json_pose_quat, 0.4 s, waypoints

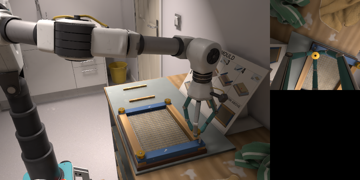R 672 -485 945, 0 1 -100, -99 14 1, 23, tips 0 -16 199, 16 9 199, -16 9 199. Base. Camera 316 -1049 1459, 21 86 -47, 96 -27 -6
{"arm": {"position": [0.672, -0.485, 0.945], "rotation": [0.000, -0.657, 0.754, 0.004], "gripper": 0.023, "thumb": [0.000, -0.016, 0.199], "index": [0.016, 0.009, 0.199], "middle": [-0.016, 0.009, 0.199]}, "base": [0.000, 0.000, 0.000]}

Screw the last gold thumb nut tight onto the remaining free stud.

{"arm": {"position": [0.677, -0.493, 0.944], "rotation": [-0.003, -0.675, 0.738, -0.001], "gripper": 0.009, "thumb": [0.000, -0.004, 0.195], "index": [-0.003, -0.001, 0.192], "middle": [0.002, 0.000, 0.192]}}
